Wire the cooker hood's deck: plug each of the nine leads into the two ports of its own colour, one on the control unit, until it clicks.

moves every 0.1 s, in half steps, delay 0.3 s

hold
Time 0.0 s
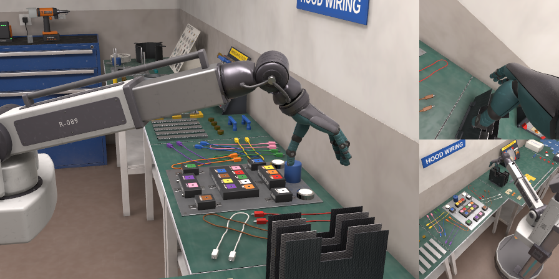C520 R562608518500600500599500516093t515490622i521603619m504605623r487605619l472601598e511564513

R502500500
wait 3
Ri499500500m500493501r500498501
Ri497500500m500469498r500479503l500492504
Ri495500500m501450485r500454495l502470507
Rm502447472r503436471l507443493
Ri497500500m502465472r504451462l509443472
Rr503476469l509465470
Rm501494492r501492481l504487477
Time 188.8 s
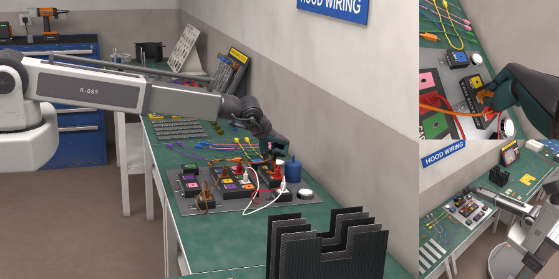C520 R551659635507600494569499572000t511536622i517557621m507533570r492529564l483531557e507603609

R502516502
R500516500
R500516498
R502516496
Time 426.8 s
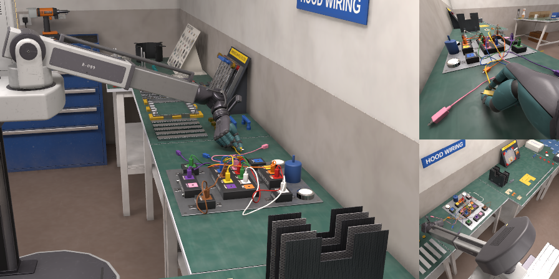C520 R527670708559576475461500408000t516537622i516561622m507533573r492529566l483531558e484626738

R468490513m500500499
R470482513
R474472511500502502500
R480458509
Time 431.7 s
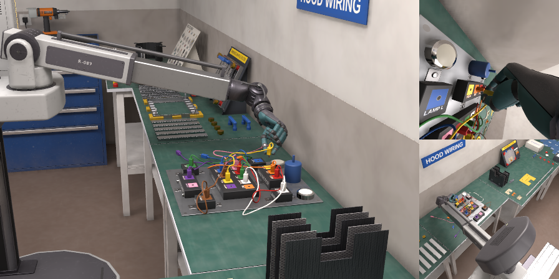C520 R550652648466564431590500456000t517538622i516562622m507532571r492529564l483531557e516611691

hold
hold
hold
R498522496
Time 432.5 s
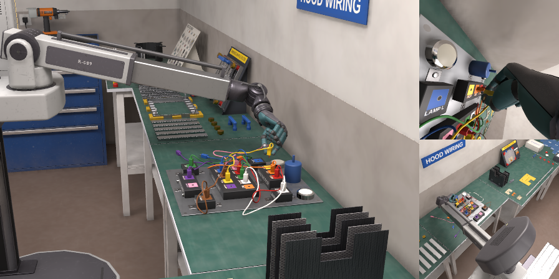C520 R549655647466564431590500456000t517538622i516562622m507532572r492530565l483531558e516615690

R504510494
R502506494
R502504494
R502504496
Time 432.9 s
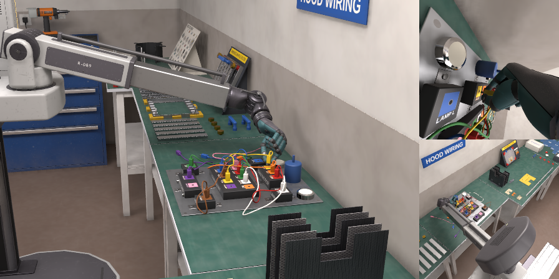C520 R549659646466564431590499456000t517538622i516562622m507532572r492530565l483530558e516617690

R500504500
R498504504
R498504504t501510496i501491498r499500499
Rt502511495i502489497m500500499r499499498
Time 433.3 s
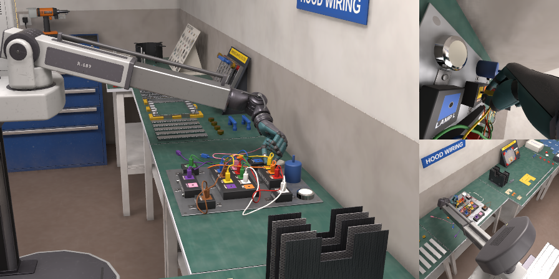C520 R550660645466564431590499456000t516538622i516562622m507532572r492530565l483530558e516618689

R500504500t502512495i502487497m500500498l501500500
R502504498t502513495i502484496
Rt503515494i503483495r500500498
Ri503482495m500500499l501501500
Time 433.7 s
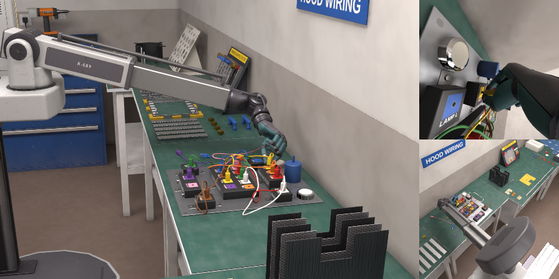C520 R550660646466564431590499456000t516539621i516562622m507532572r492529565l483530558e516618689

Rt503516493i503483495
hold
hold
hold
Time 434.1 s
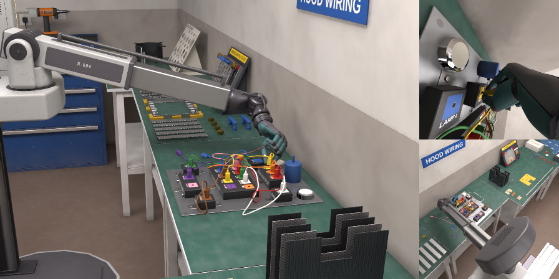C520 R550660646466564431590499456000t516539622i516561622m507532571r492529564l483530557e516619689

hold
R500502496514500493500
R500500492527500485500i502485496
R498498492535500481500
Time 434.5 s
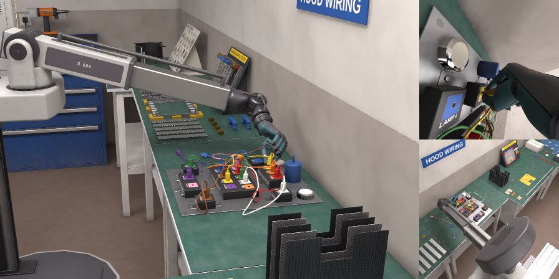C520 R550660646466564431590499456000t516539621i516561622m507532570r492529564l483531557e516619689

R498498494535500481500t504514494i502486496
R498498496535500481500
R498498498537500481500
R498498498537500479500
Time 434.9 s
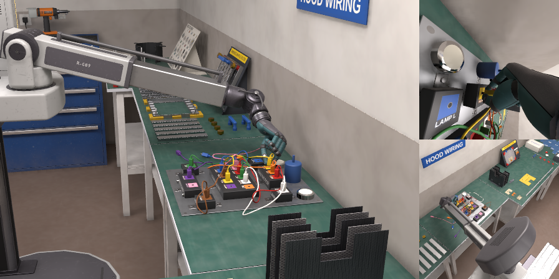C520 R550660645474579445589499455000t516539621i516561622m507532570r492529564l483531557e511612681

R498498494535500479500t501513495
R500500494535500481500
R500500494535500481500
R500500496533500481500
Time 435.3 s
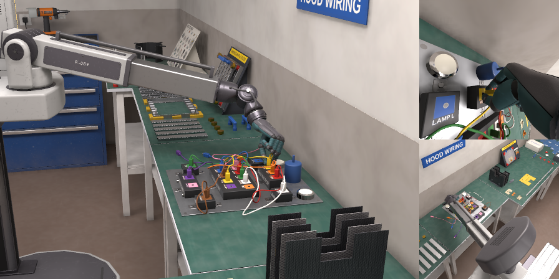C520 R549660645486594468589497455000t516539621i516562622m507532570r492529564l483531557e504607671

R500502498527498485500
R502502500510500494500
R504502504494500502500
R504502504492500504500
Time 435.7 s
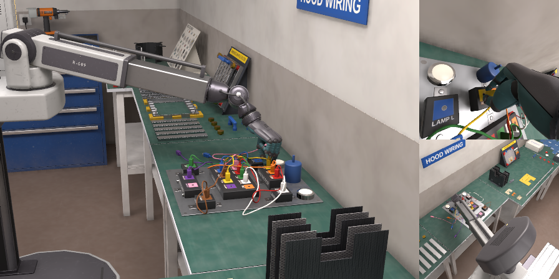C520 R549660645498599489589497454000t513538622i516561622m507532570r492529564l483531557e499605663

hold
hold
Rt504512496i502488497
Rt504510497i501490498
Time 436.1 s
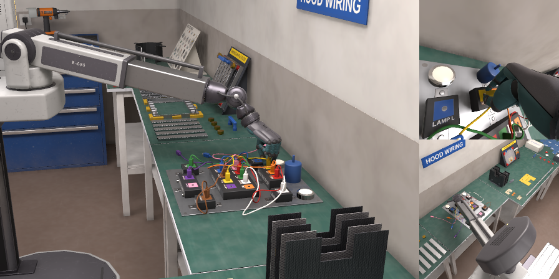C520 R549660645499600491589496454000t512538622i516561622m507532570r492529564l483531557e499606662

Rt504508497i501492498
Rm500500501l501500501
Rt504508498i501493499m500500502r499500500l501500502
Ri501494499m500500503r500500501l501500503
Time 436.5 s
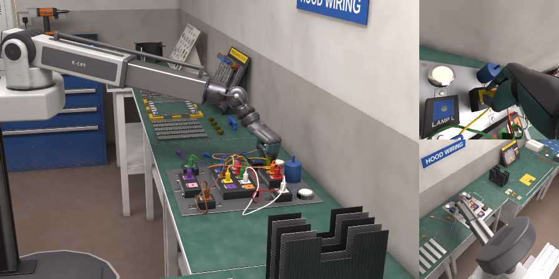C520 R549660645499600491589496454000t512538622i516561622m507532570r492529564l483531557e499605662

Rt504507498m499501504r500500502l501500504
Rm499501504r500500502
Rt504509497i501493498m500501504r499500502l501500504
R502502504t504516494i502485496
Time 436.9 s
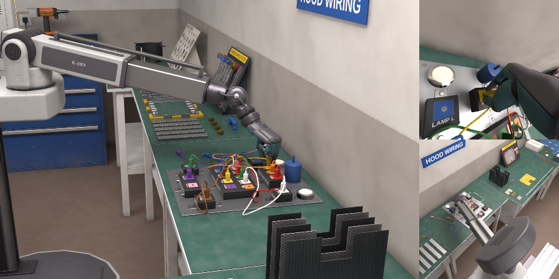C520 R549660645500600491589496454000t512537622i516561622m507532572r492529566l483531559e499605662

R502504506t506524489i504476492m500500501r500500498l501500501
R502506506t506524489i504475491m500500498r500500496l501501498
R502508504t507525489i504476491m500499497l501500498
R502510504t508526488i503476490m500499496r500500496l501500498
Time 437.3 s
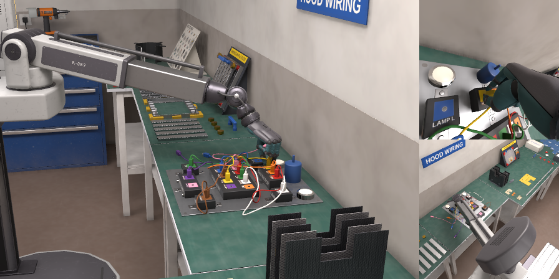C520 R549660645500600491589496454000t511538622i516560622m507533575r492529569l483530561e499606662

R502512506l501500498
R500512504i504476491r500500497
R500512502
hold
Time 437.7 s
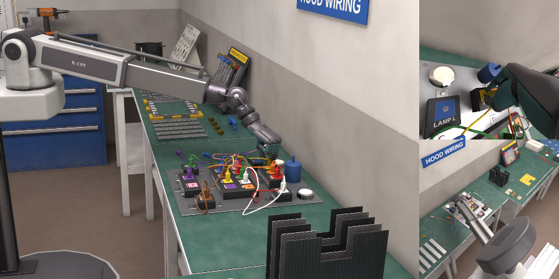C520 R549661645500600491589496454000t509538622i516559622m507533571r492529565l483530558e499606663

hold
R500512502
hold
Rt514526489
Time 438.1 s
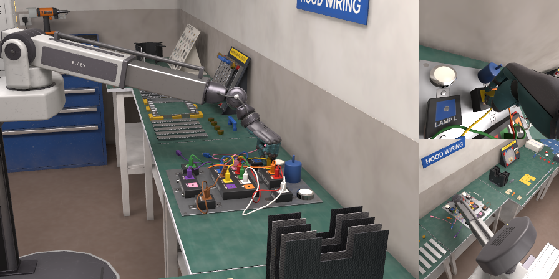C520 R549661645500600491589496454000t508538621i517558622m507532570r492529564l483531557e499606663

Rt514522491i503481493
hold
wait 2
Rt512522491
hold
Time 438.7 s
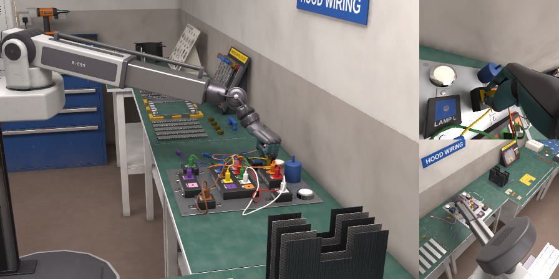C520 R549661645500600491589496454000t510538622i519558622m507532570r492529564l483531557e498606663

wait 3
R504514500t514522491
R504516498t517521491
R506518500
R506520504t516522491
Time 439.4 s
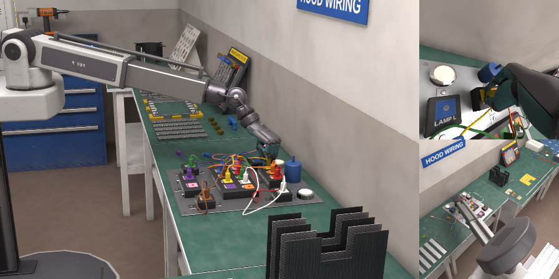C520 R549661645500600490589496454000t510538622i520558622m507532570r492529564l483531557e499606663

R504522506t516522491
R502524506t516518493
R502524504
R502524502
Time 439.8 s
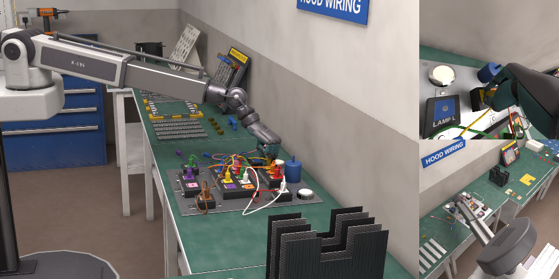C520 R549661645500600490589496454000t511538622i520558622m507532570r492529564l483531557e499607662

hold
R504524502
hold
hold
R502518502t512518493
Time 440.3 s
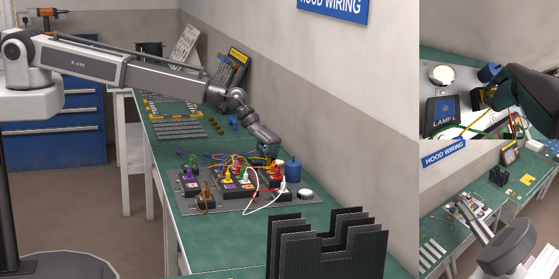C520 R549661645500600490589496454000t511538622i520558622m507532570r492529564l483531557e499607662

R502512502t514518493
R502508502
R502506502t512511497
R502504502
hold
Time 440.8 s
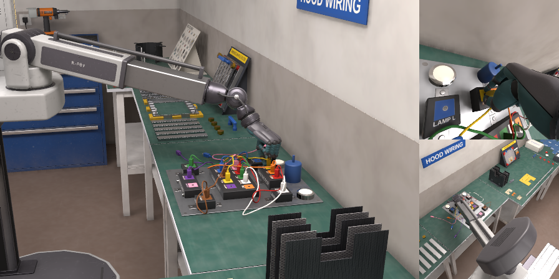C520 R549661645499600491589496454000t512537622i520557622m507532570r492529564l483531557e499606662

R500504502
hold
hold
R502500502t504514495
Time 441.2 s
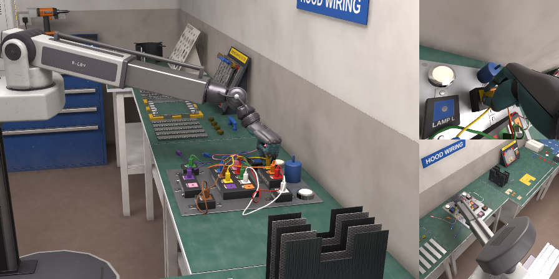C520 R549661645499600491589496454000t514535623i520557621m507532570r492529564l483531557e499606662

R502494502t503512496
R500488502
R500482502t503513496
R500474500t503515495i500485494
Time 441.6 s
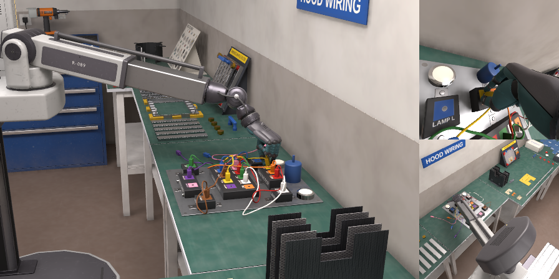C520 R549660645500600491589496454000t515534624i520556621m507532570r492529564l483531557e499605662

R500468500
R498458504
R494448510502500500500
R485446525510498498500
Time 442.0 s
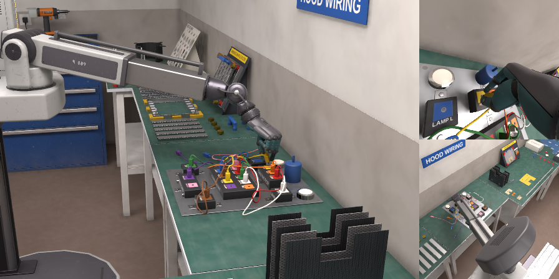C520 R549656645499600491589496454000t515533624i520555621m507532570r492529564l483531557e498601663

R478446539518494491500
R468458551524494489500
R464472559526494489500
R465486565526494489500
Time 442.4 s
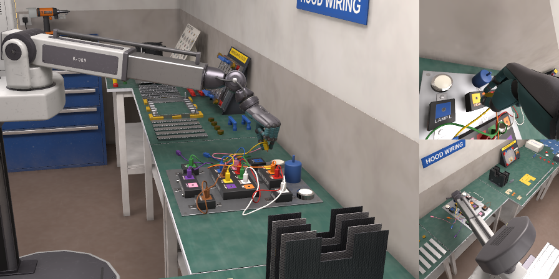C520 R548646648500600494589497454000t515533624i520555621m507532570r492529564l483531557e496593664

R467496569528494491500
R469506571528494491500
R473512571526494491500
R477518571526494491500
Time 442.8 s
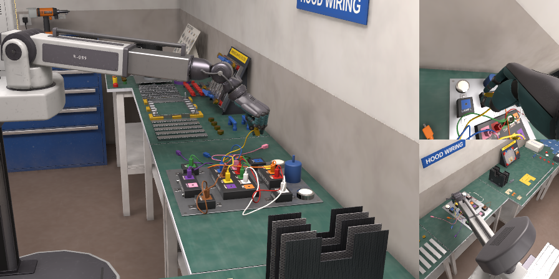C520 R541639661509599511591497458000t515533624i520555621m507532570r492529564l483531557e485588667

R479526569526494491500
R479534567524494491500
R481538565524496493500
R484544563522496493500
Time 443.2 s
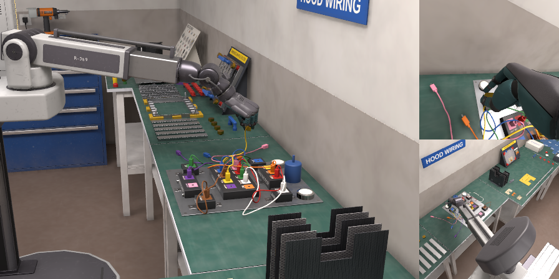C520 R534642679515593533592499462000t515533624i520555621m507532570r492529564l483531557e474594673

R484552561522494493500
R486556555520494493500
R488558553520496495500
R488560547516496495500
